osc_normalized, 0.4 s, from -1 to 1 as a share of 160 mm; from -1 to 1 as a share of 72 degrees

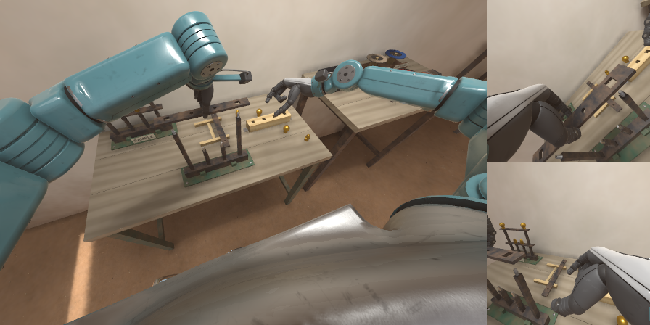R 528 -283 268, 0 70 -71, 100 0 0, 37, tips 15 11 124, 15 82 125, 6 44 74. L 529 -52 319, 0 14 -99, -100 0 0, 13, tips 14 -27 124, 15 -66 125, 6 -45 63. Base. Head -21 57. Camera 126 -24 634, 51 -19 -84, -35 -94 0

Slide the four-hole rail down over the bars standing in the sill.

[0.000, 0.000, 0.000, 0.000, 0.000, 0.000, 0.23, 0.000, 0.000, 0.000, 0.000, 0.000, 0.000, 0.000, 0.000, 0.000, -0.007, -0.002, -0.059, 0.000, 0.000, 0.000, 1.00, 0.000, 0.000, 0.000, 0.000, 0.000, 0.000, 0.000, 0.000, 0.000, 0.000, 0.000, 0.000, 0.000, 0.000]
